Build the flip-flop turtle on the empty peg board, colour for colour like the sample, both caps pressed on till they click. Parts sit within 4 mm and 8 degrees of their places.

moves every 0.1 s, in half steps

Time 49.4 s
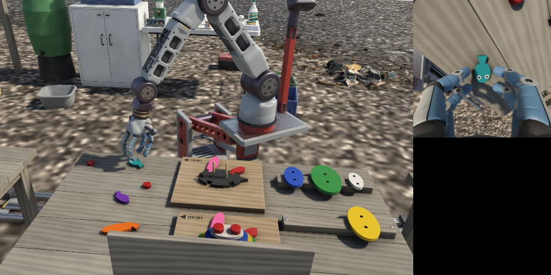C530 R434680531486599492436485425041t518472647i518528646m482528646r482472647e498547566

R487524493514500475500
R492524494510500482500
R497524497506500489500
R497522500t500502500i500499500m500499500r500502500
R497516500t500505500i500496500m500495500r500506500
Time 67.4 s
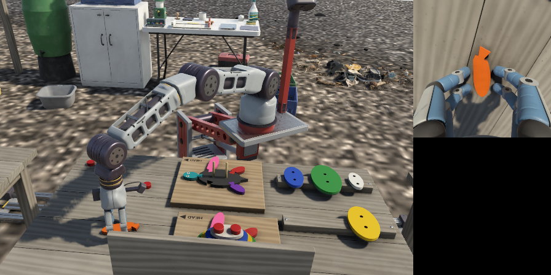C530 R436686442500600500526500403041t518472647i518529646m482528647r482471647e492602515

R500510500t500505500
Rt500505500i500496500m500495500r500505500
Rt500505500i500496500m500495500r500505500
Ri500496500m500496500r500505500
Rt500500499i500499500m500499500
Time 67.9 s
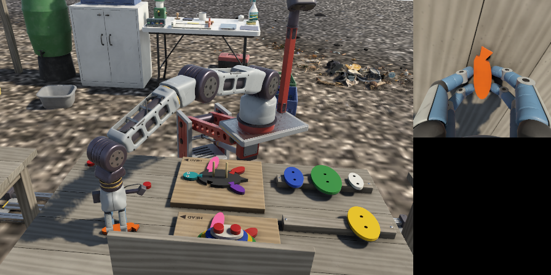C530 R436687442500600500525500403029t518479647i518524647m482523647r482478647e492603515

Rt500504499i500495499m500495499r500505499
Rt500507498i500492497m500491497r500508497
hold
Rt500505498i500492498m500491497
hold
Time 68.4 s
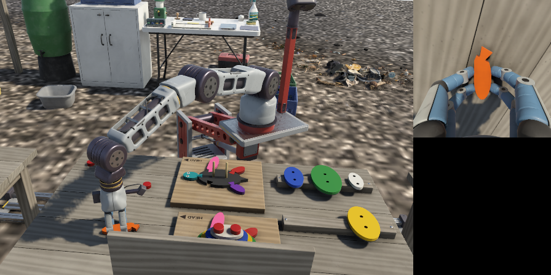C530 R436687442500600500525500403026t518480646i518522646m482521646r482479646e492603515

R501492501m500492498
R506484503500498500500
R518470510500488500500
R535462519500476500500
R560454533500462500500
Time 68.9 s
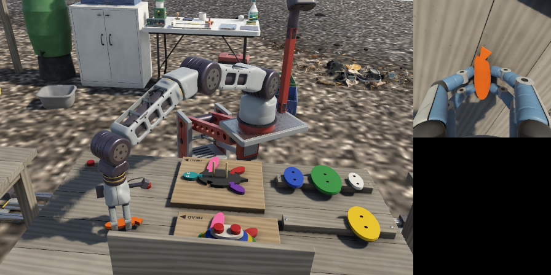C530 R439682444500600500533500406025t518480646i518521646m482520646r482480646e494594517

R583456545500450500500
R601460555500440500500
R608470559500434500500
R611476562500430500500
R612482563501430499500
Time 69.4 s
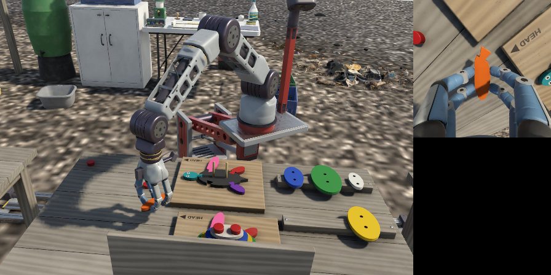C530 R464673458500600499576499435024t518481646i518520646m482519646r482480646e509564527

R612488563503430500500
R614496562501430501500
R613502561500432500500
R604508558501436499500
R587516549501446499500
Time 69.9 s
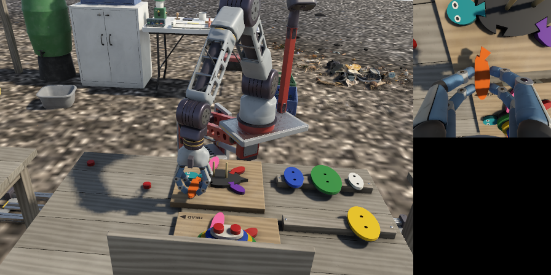C530 R492672473500600499599500490023t518481646i518520646m482519646r482480646e525548538

R567522537501458499500
R541520522501474499500
R520516512500488500500
R506508503500496500500
hold
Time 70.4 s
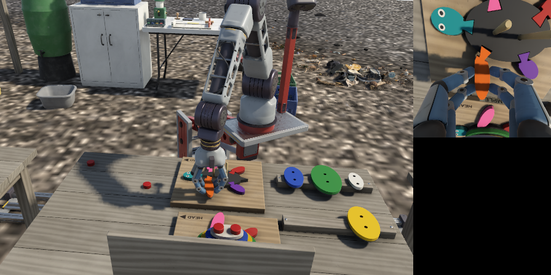C530 R502676479500600499599500512023t518481646i518520646m482519646r482480646e529545539

hold
R500500500
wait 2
R500502500
hold
R500504500501500499500
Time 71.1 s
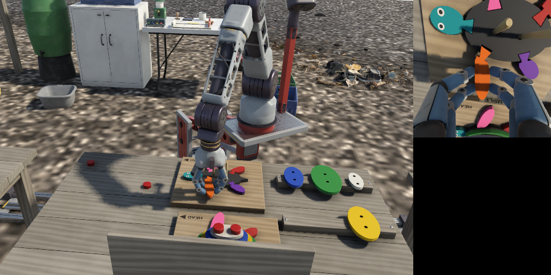C530 R502677479500600500599500512023t518481646i518520646m482519646r482480646e529546539

R501506499
R501510499
R501514501501498501500
R500518503
R500518500
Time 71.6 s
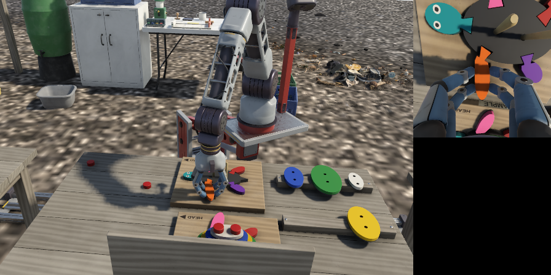C530 R502680479500600501599500513023t518481646i518520646m482519646r482480646e528547537

R499514499
R499512499
R500506500
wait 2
Rt500502499i500498499m500498499r500503499
R500500500t500499500i500500501m500500501r500501500
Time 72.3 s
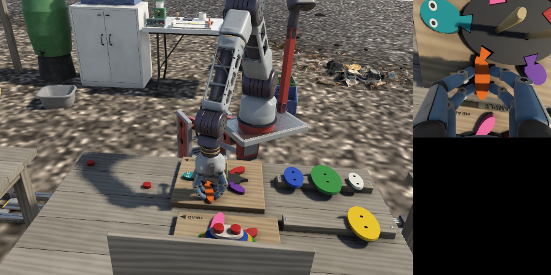C530 R502682479500600501599500512023t518481646i518520646m482519646r482480645e527548536

Ri500501500m500501500r500499500
Rt500499500i500501500m500501500r500499500
Rt500499500i500501500m500501500r500499500
Rt500499500i500502500m500502500r500499500
Rt500495500i500506500m500506500r500495500
R500498500t500493500i500509500m500511500r500491500
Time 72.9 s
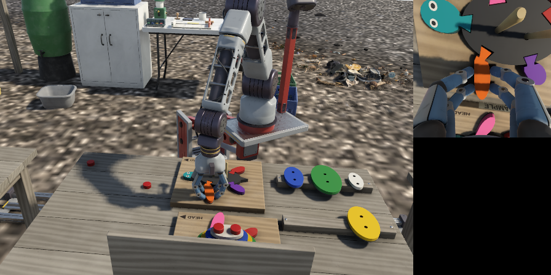C530 R502682479500600501599500512029t518478646i518523646m482522646r482478646e527548536

R501490501t500494501m500511501r500491501
R506478503t500498501i500502501m500503501r500497501
R523464506496502501500t500496501i500503501m500502501r500497501
R544454510491504503500t500497500
R573452521483504503500t500494500i500505500m500505500r500495500
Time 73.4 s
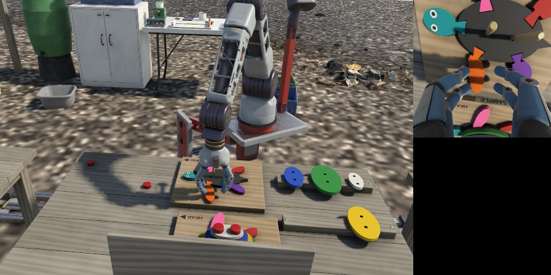C530 R507675480499600498599501511045t518470647i518531647m482530647r482469647e532543541

R597456528476506504500t500499500i500501500m500501500r500499500
R617462534470506504500t500497500i500503500m500503500r500497500
R627468535467506501500t500499500i500501500r500499500
R633474535472506497500t500495500i500505500m500505500r500495500
R633478535479508493500t500493500i500508500m500508500r500492500
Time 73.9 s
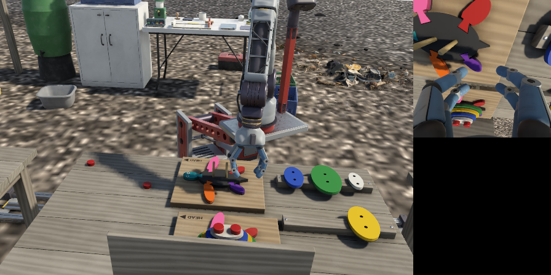C530 R536666487496596474600505505053t518466647i518534647m482534647r482466647e548531562

R634484534489508489500t500490500i500510500m500510500r500490500
R633488535496506487500t500489500i500511500m500511500r500489500
R633496532502504484500t500489500i500511500m500511500r500489500
R635500533503504483500t500489500i500512500m500511500r500488500
R635506533504506484500t500489500i500512500m500511500r500488500
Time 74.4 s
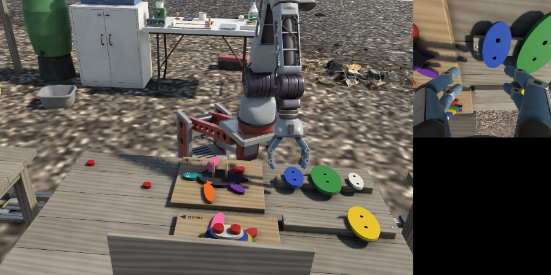C530 R569663495504595469600495499086t518449647i518551647m482550647r482449647e558528571

R633510532504506484500t500489499i500511499m500511499r500489499
R621516530506504486500
R603518525504504487500t500497500
R576516518503502492500i500502500m500502500
R549512510503502494500r500499500
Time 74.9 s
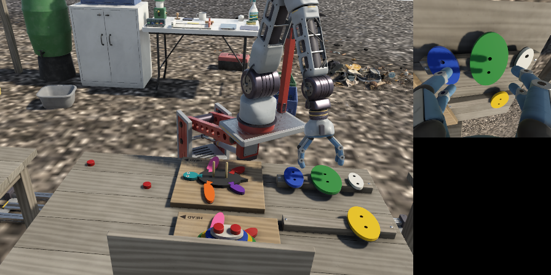C530 R597667502512595471599485494107t518438647i518561646m482561646r482439646e567529570

R524506504
R510502502
hold
hold
hold
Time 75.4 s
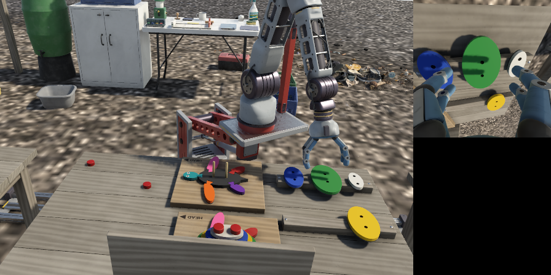C530 R600667503513595472599484494108t518439647i518562646m482562647r482438646e568530569

R500504497504500501500
R503508494508500503500
R506516489515500507500
R507522487523500512500
R509530483528500514500
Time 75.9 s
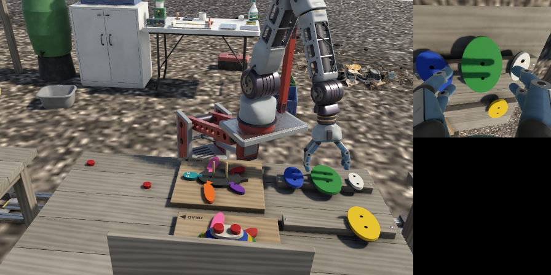C530 R601670502509598482599490493108t518439647i518562646m482562647r482438646e571532563

R509532483528500514500
R507532485524500510500
R507530490517500509500
R503528494
R501524499t500502500i500498500m500498500r500503500
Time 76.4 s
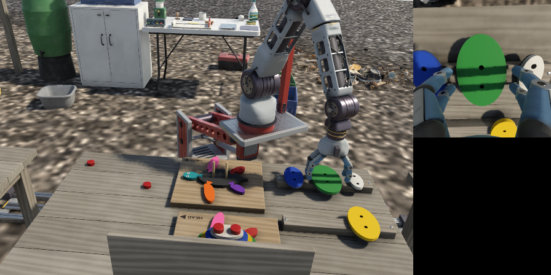C530 R603678499500600500600500492108t518439647i518562646m482562647r482438646e578539549

R499516501501500499500t500505500i500494500m500495500r500506500
R500510500m500495500
R501504499500500500500t500503500i500494500m500495500r500506500
Rt500502500i500496500m500495500
R500500500i500497500r500501500
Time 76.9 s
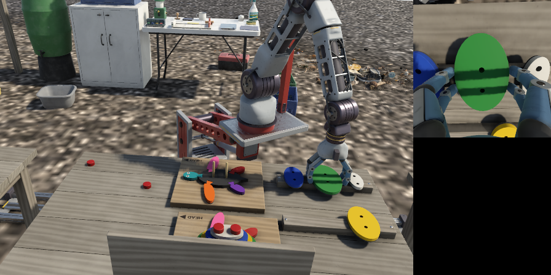C530 R603681499500600500600500492096t518444647i518555646m482555646r482445646e578540548

Rt500502500i500499500m500499500
Rt500500501i500496501m500497501r500504501
Rt500504501i500490501m500491501r500511501
Rt500505501i500489501m500489501r500512501
Rt500505500
R500498500m500492500
R500492500i500492500
R497482500
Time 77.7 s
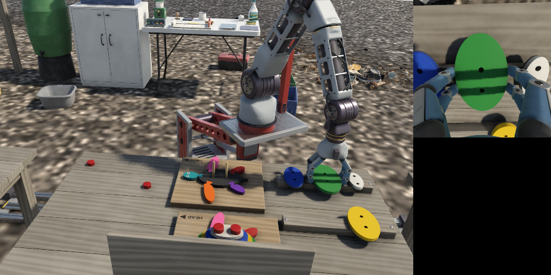C530 R603680499500600500600500492090t518446647i518552647m482552647r482446647e578540548

R486468500500508500500
R466458500500516500500t500503500i500494500m500494500r500509500
R436454501500530500500t500502500i500495500m500496500r500507500
R409456499500544500500t500501500i500496500m500497500r500506500
R387460499500556500500t500499500i500497500m500497500r500504500
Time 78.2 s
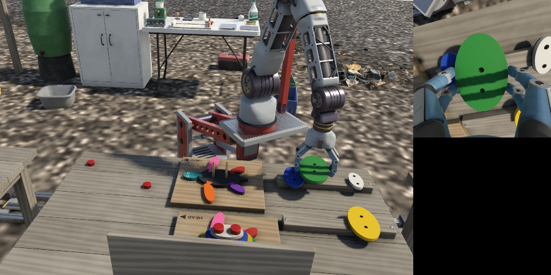C530 R588669499501600500595499467091t518445647i518552647m482553647r482446646e569534556

R374464500500562500500i500498500m500498500
R367466501500566500500t500499500i500499500m500499500r500503500
R366468500501568501500
R363472500501568501500i500498501m500498501r500504501
R363476500501566501500t500502500i500495501m500496501r500506501
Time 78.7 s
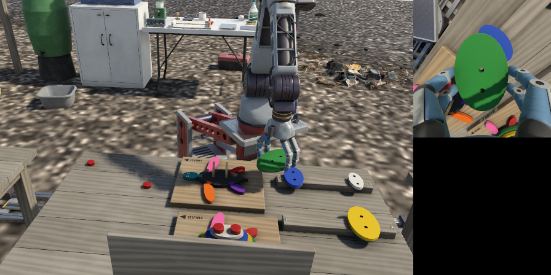C530 R554661499501600500561499421093t518444647i518553647m482554647r482445646e555530564

R363478500500566503500t500503500i500493500m500493500r500508501
R363484500500568503500t500505500i500491500m500491500r500510500
R366490500501568501500r500511500
R371498500500564500500
R391506500499554501500i500493501m500493501r500509501
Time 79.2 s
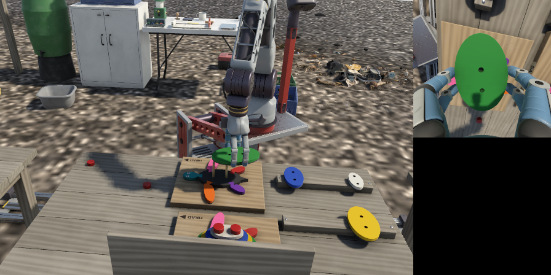C530 R521658500502600499507499400090t518446647i518552647m482552647r482447646e544530565

R415512499500542503500t500502501i500494501m500495501r500507501
R448516498501526501500t500501500i500496500m500496500r500506500
R473514498501512501500i500497500m500497500r500505500
R492508500i500496500m500496500r500506501
Rt500501500i500496500m500496500r500506501
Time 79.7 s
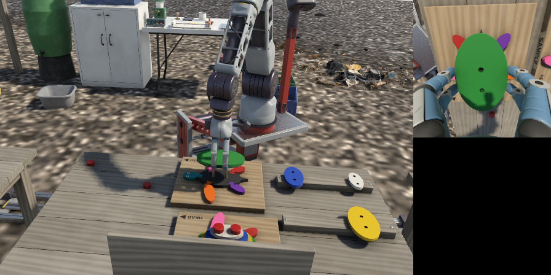C530 R511661500501600500491500400091t518445647i518552647m482553647r482446647e538532561

Ri500497500m500497500r500505500
Rt500501500r500505500
Ri500496500m500496500r500506500
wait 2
R499502499
R500504497500502500500m500497500
R500510497i500497500
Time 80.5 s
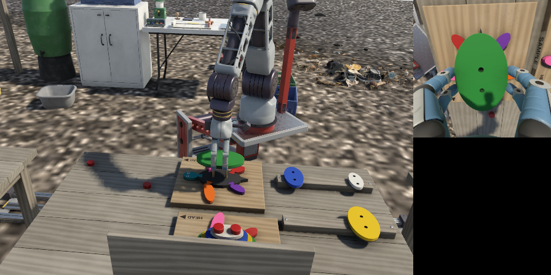C530 R511662499500600500490500400092t518445647i518552647m482553647r482446646e538532561

R500516500
R500534500r500505501
R500550500
R500564500
R500564500i500495501m500496501r500506501
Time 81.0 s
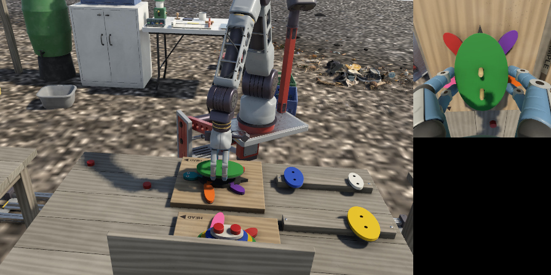C530 R511673499501600500490500400092t518445647i518553647m482553647r482446647e535536554

R500548500t500502501m500495501r500507501
R500526500i500494501m500494501
R500508500t500504500i500492500m500492500r500510500
R500502500t500504500m500492500
Ri500492500r500511500
Ri500493500r500510500
Rt500502500i500495500m500495500r500507500
R500500500t500501500i500498500m500498500r500502500
R500498500t500499500i500501500m500501500r500499500
hold
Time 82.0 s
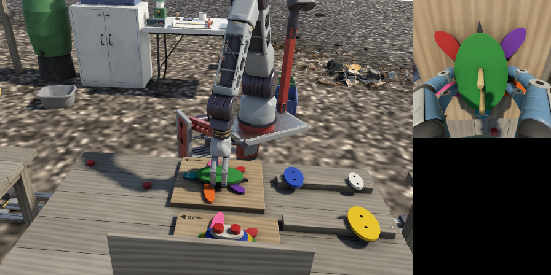C530 R511678499500600500490500400093t518444647i518553647m482553647r482445646e533538549

Rt500499500i500501500m500501500r500499500
Rt500499500i500501500m500501500r500499500
Rt500497500i500503500m500503500r500497500
Rt500494500i500507500m500507500r500494500
R500498500t500496500r500495500
R501490499500502500500r500498500
R506478497t500501500i500501500m500500499r500501500
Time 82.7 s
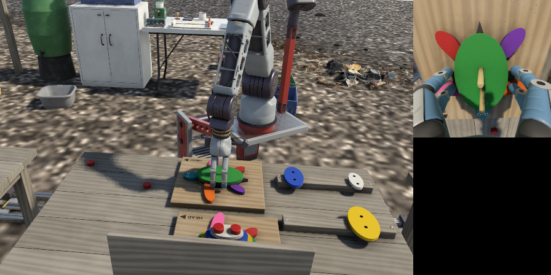C530 R511677499501600500490500401105t518439647i518560647m482560647r482439646e533538550

R520464492496508501500m500501500r500501500
R540456483493518501500t500502500i500499500m500499500r500502500
R568454470484530501500
R591456459476540501500m500498500r500503500
R608462450469546497500t500502500m500499500
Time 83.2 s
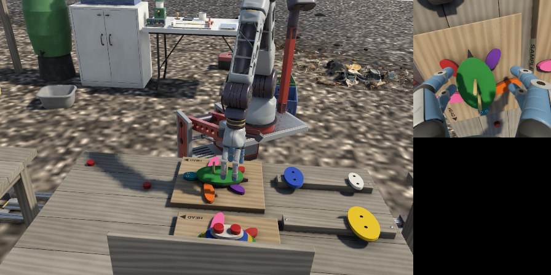C530 R524667493498599490471490405103t518441647i518560647m482560646r482441646e543533559

R617468447466550491500t500504500i500494501m500493501r500507501
R619476445469550486500t500500499i500499500m500498500r500502500
R622478445476550481500t500502500i500497500m500497500r500502500
R622486442486550474500i500497500m500497500r500504500
R622490442493550473500t500506501i500491501m500490501r500510501
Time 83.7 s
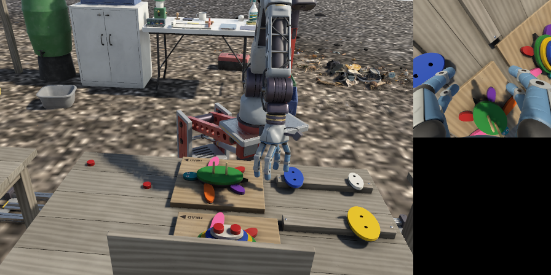C530 R554660478499595469432477431096t518444647i518556647m482555647r482446646e554531562

R621498440497550472500t500501500i500499500m500499500r500499500
R622502439500550472500m500502500
R621510440502550470500i500503499
R622514442503550472500
R619520442502548473500
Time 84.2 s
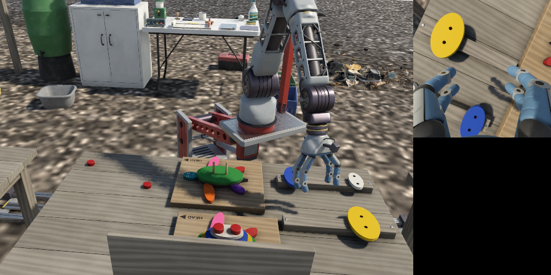C530 R585661463507594467405496468093t518445647i518554647m482554647r482446647e565536550

R618524443503546475500
R605526447504542476500
R591526456504538479500
R564522468502528484500
R541514482502516490500
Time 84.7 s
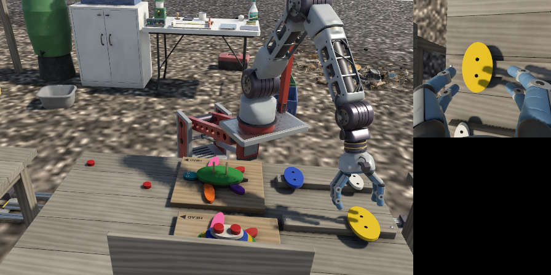C530 R610668451512594467401514503094t518445647i518554647m482554647r482445646e577546538

R518506490
R506504497499502499500
R500500500
hold
hold
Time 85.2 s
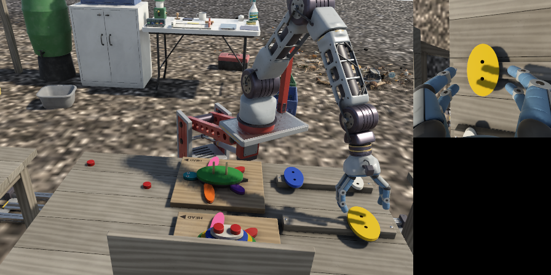C530 R612668450513593466401516506094t518445647i518555647m482554647r482445646e578547537

hold
R500502497504500501500
R500506494511500503500
R503514489520500509500
R506518486527500510500
R509526483532500513500
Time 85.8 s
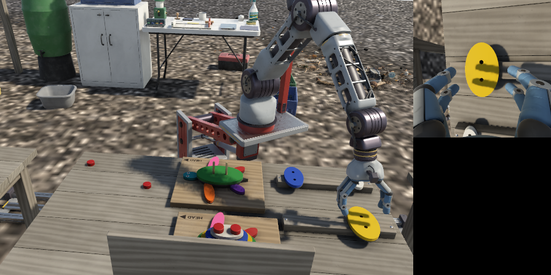C530 R613671448509597478401511507094t518445647i518555647m482554647r482445646e580551531

R507526482535500513500
R507530485530500513500
R504530487523500509500
R503528494513500504500
R500524497t500505500i500498500m500500499r500502500
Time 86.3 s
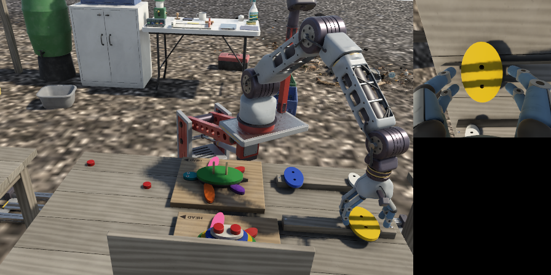C530 R614678445500600501400500508094t518445647i518555647m482554647r482445646e585565520

R500516500t500508500i500495500m500496499r500505500
R500512500i500495500m500493500r500505500
R500506500t500502500i500495500r500505500
Ri500495500m500494500r500505500
Rt500496500i500499500m500499500r500501500
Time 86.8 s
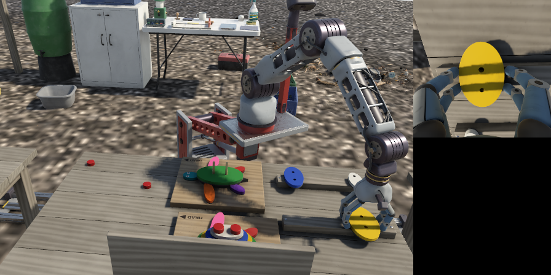C530 R614681445500600501400500509081t518451647i518548646m482547646r482452646e585566519

Rt500501500i500493500m500493500r500507500
Rt500505500i500490500m500490500r500510500
hold
Rt500505500i500491500m500490500r500510500
Ri500491500r500510500
R500500500
R500492500
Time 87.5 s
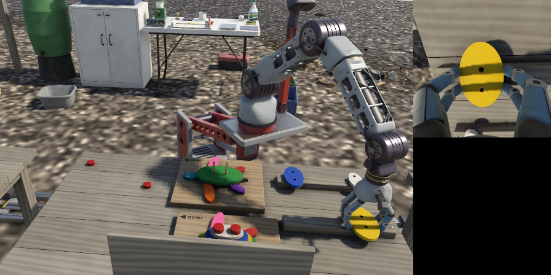C530 R614681445500600501400500508075t518453647i518544647m482544647r482454647e585566519

R496484501500498500500
R482470510500492500500
R462462521500484500500
R436454535500472500500
R415454544500462500500
